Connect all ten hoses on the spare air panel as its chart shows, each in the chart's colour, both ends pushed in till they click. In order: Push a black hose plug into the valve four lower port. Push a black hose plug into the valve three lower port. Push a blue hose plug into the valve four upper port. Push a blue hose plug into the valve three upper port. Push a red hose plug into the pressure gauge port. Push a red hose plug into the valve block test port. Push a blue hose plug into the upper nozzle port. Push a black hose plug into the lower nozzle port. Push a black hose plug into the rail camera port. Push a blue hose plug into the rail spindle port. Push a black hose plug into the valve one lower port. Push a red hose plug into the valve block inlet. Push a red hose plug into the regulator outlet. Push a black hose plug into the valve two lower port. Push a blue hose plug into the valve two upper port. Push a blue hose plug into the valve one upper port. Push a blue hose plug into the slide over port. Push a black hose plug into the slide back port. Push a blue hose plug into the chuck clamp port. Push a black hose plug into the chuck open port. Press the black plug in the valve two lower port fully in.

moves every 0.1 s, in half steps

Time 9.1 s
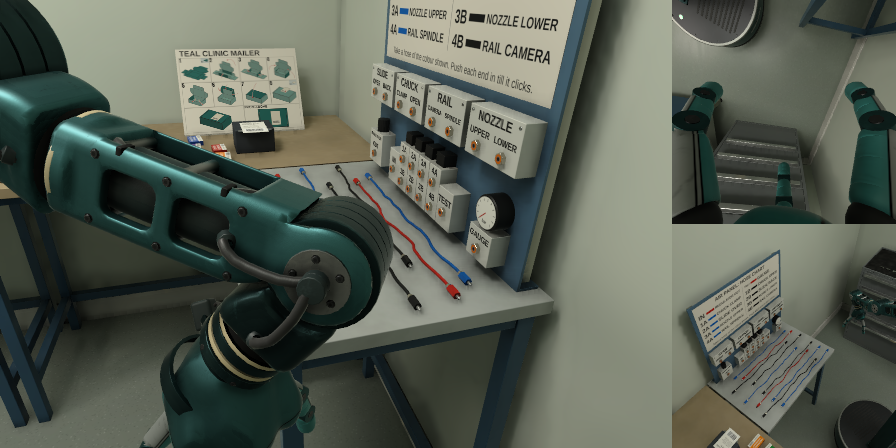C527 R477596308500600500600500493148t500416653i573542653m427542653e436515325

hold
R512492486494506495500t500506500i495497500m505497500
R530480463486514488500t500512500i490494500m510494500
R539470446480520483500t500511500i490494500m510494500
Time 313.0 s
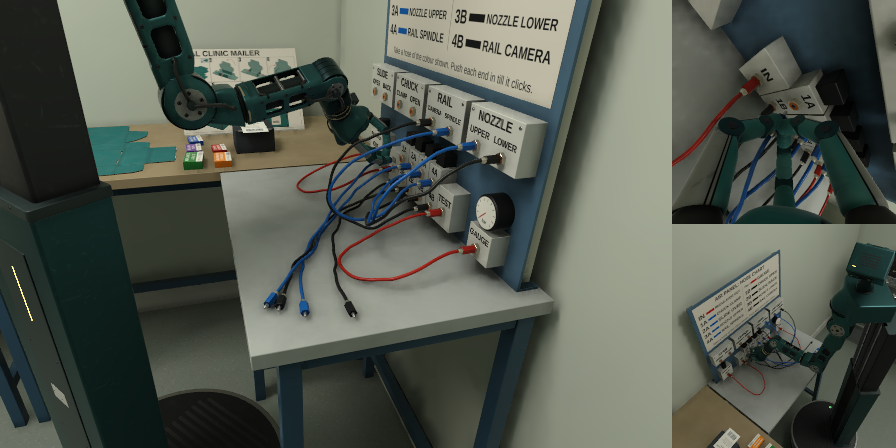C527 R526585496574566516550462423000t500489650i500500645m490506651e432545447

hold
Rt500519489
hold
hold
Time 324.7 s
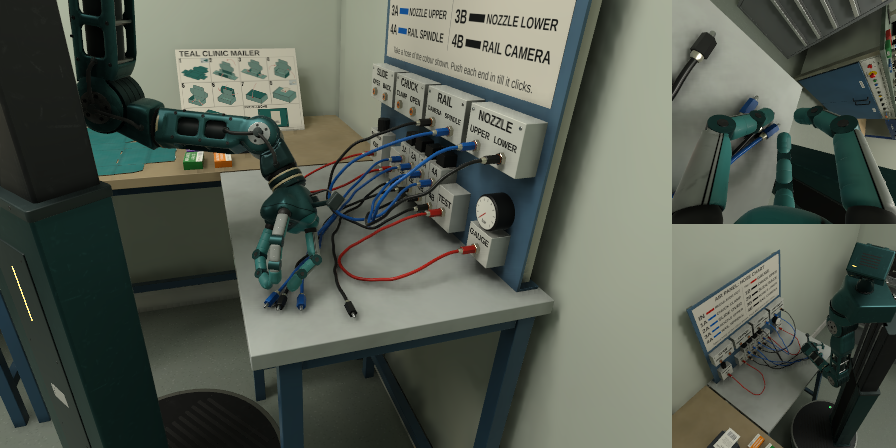C527 R474602395488564424409462482029t500477653i519511652m480511653e401546442

hold
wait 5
R494502502500498500500t500505500i497498500m505497500
R488506504500496500500
R484508505t500505500i496498500m505497500
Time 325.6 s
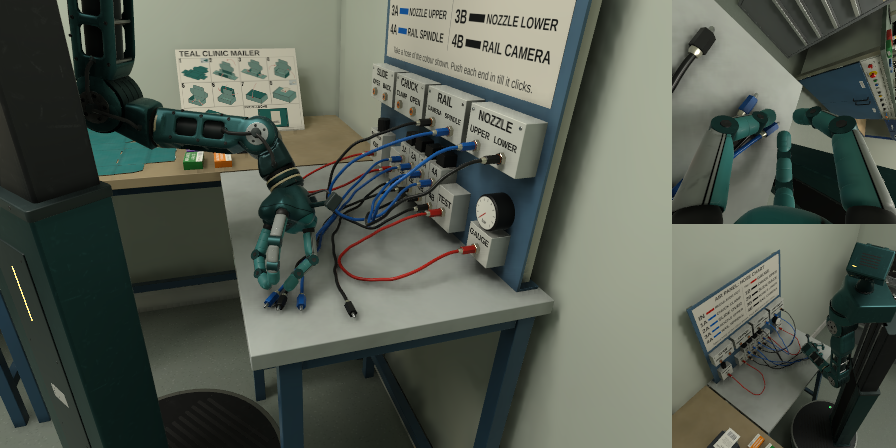C527 R473603395489564424410462481022t500481653i518510652m483510653e399546442

R485508504t500505500i496498500m505497500
R490510503t500505500i496498500m505497500
R497512502t500505500i496498500m505497500
R501514502t500505500i496498500m505497499
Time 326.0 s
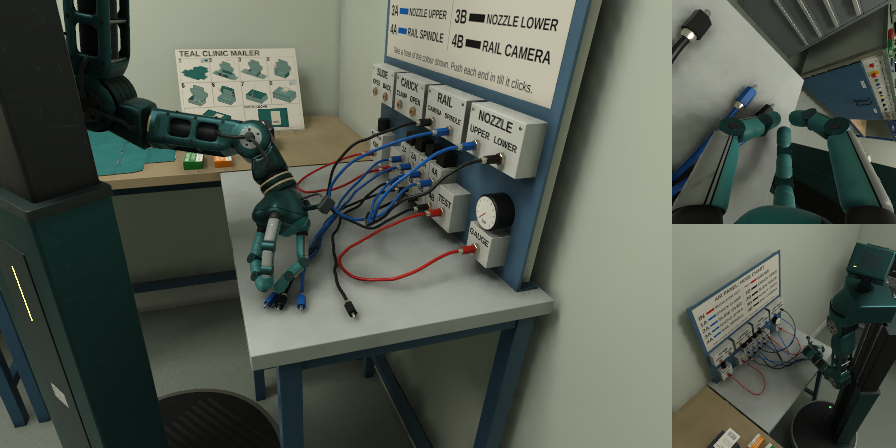C527 R471605396489564424410462480011t500487653i513508652m489506653e397545442

R502512499t500505500i496498500m505497499
R500510500t500505500i496498500m505497500
R500510500t500505500i496498500m504498500
R500510500i496498500
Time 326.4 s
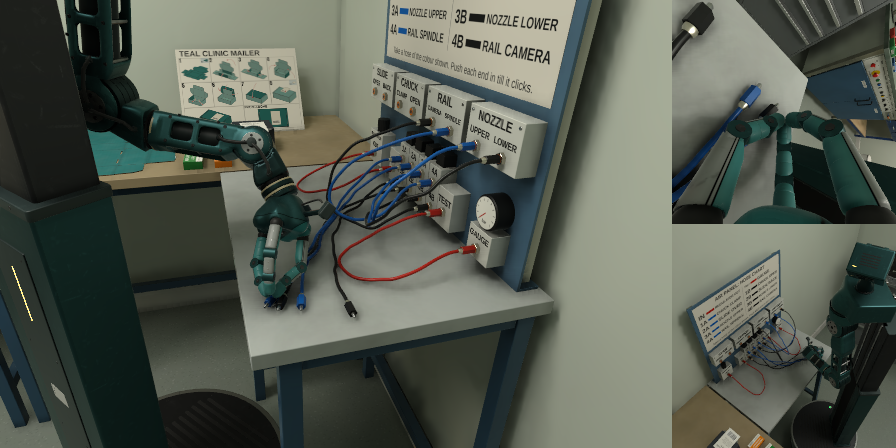C527 R471607396489564424410462480001t500492653i509505653m494504653e398545442

R498508501t500504499i495497500
R495508506t500504498i498499499m502499499
R492508513t500517491i483490488m518490488
R487508520t500529481i469482473m531482473
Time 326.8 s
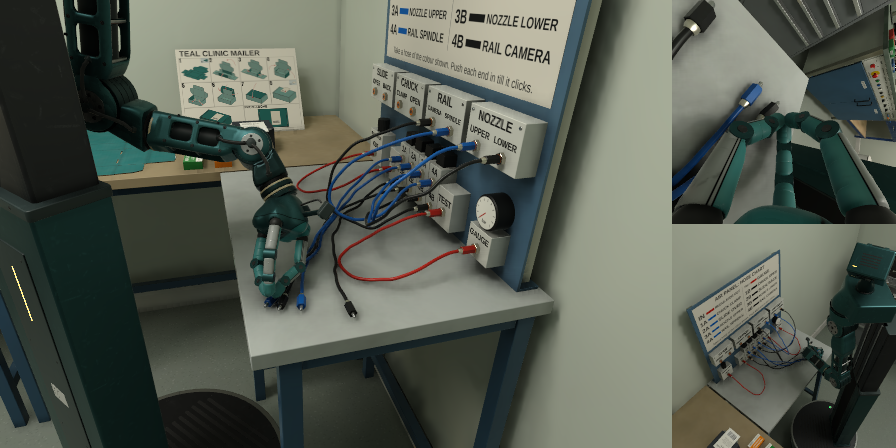C527 R471608397490564424410462480000t500493654i507504653m495503653e398545441

R482508526t500535472i462478460m539478459
R479506528i463479461
R480504527t500534473i464479462
R488498514
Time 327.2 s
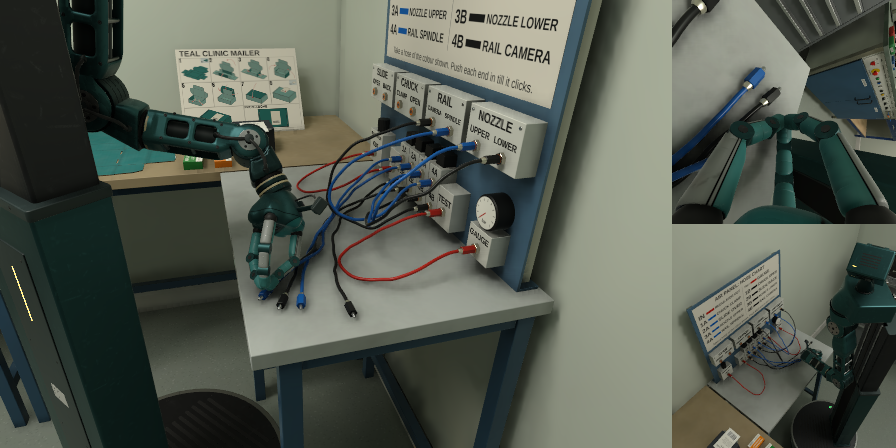C527 R468608402490564424410462480000t500494653i506503651m495503652e395545439

R495490504t500533474i464479463m538478460
R500482500t500523483i474485476m528484474
R503478500t500501494i495497493m506497492
R504482499t500486500i511507501m488507500
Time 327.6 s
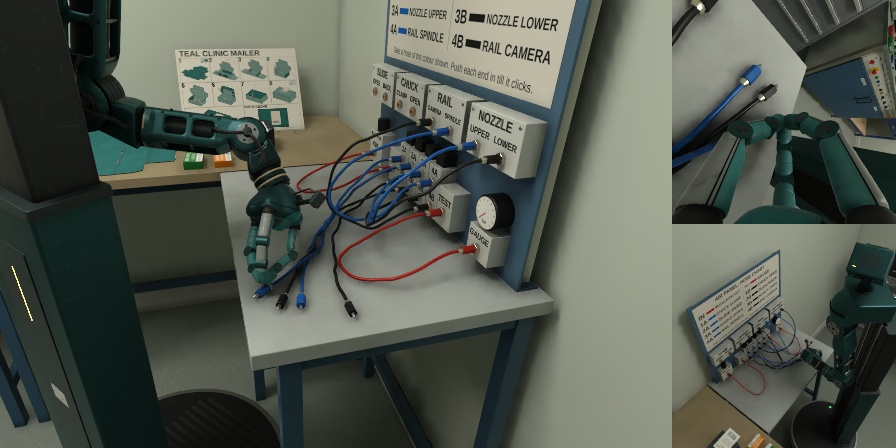C527 R468605403490564424410462480000t500493652i506504651m495503651e394544439

R510488497t500485501i513508502m486508501
R515492496
R518494497
hold
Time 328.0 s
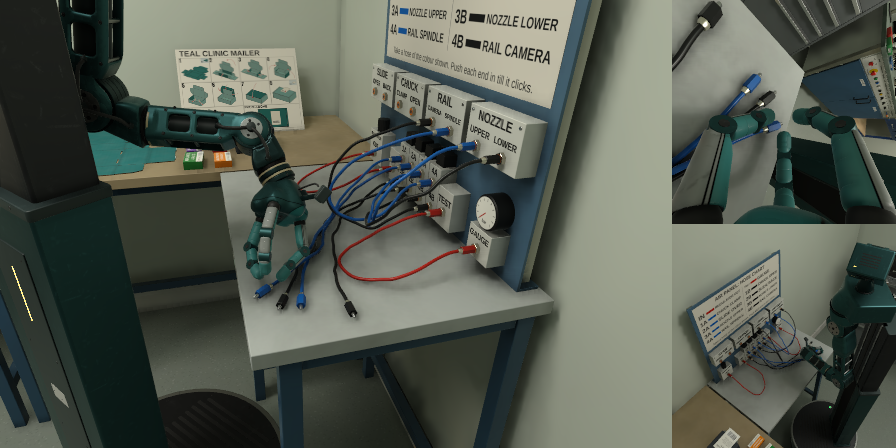C527 R470603402489564424410462480026t500478653i519511653m482511652e396545439

hold
hold
hold
hold
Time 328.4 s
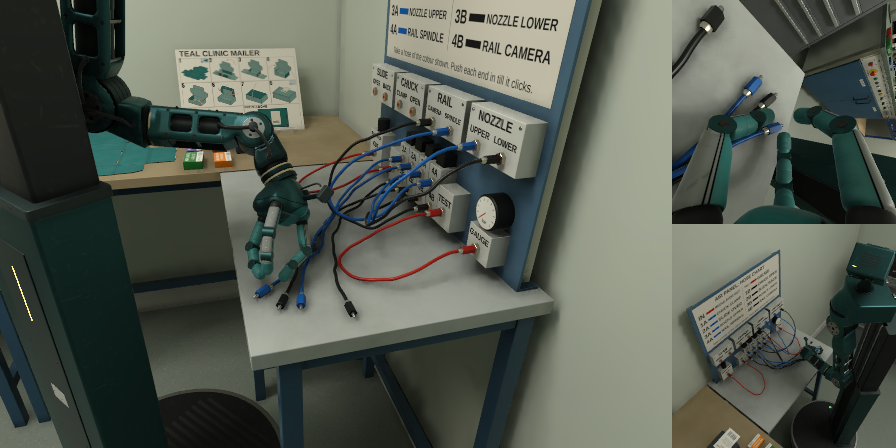C527 R471603402489564424410462480027t500478653i519511653m481511652e396545439

hold
R496506498502508499500t500498500i501501500m499501500
R488512497504514499500
R485514496504518499500t500499500
